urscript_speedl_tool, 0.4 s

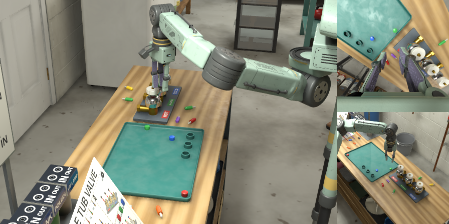R -15 696 1501, -1 100 0, -54 0 84, 32. Camera 869, 1 47 88, 100 -1 0

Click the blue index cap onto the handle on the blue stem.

speedl(in_tool([0.036, -0.198, 0.048, 0.00, 0.00, 0.00]), a=5)
rq_move(186)
